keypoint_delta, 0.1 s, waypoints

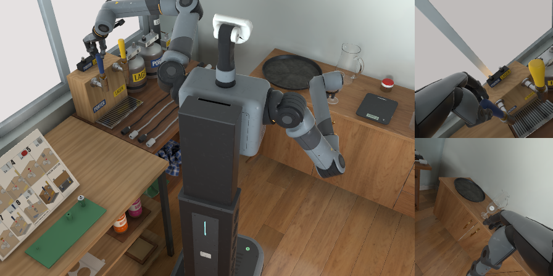R 510 1184 1490, 0 100 0, 32 0 95, 96, tips 17 -13 122, 29 106 123, 6 107 125, -18 107 121. L -484 1002 1610, 0 100 -1, 82 -1 -57, 20, tips 17 -28 123, 25 -64 124, 6 -64 124, -13 -42 57. Base. Camera 1395, 0 68 73, 100 1 0

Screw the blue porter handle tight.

R499500501500499499500499499 L499503500477500500525500503t501482495i499507498m500509497r500500500 B500500499
